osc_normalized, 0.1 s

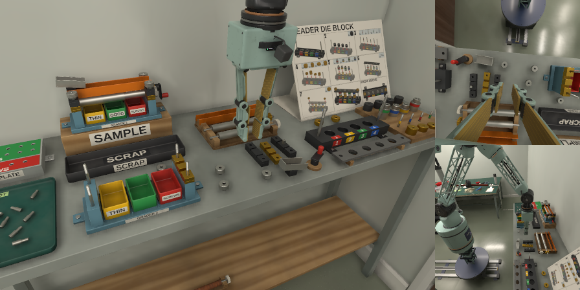R 762 -122 106, -1 2 -100, 5 100 2, 27. Base. Camera 235 219 472, 75 -36 -56, -42 -91 3

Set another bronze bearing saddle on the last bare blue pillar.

[0.016, -0.119, -0.039, 0.000, 0.000, 0.000, 0.70, 0.000, 0.000, 0.000]
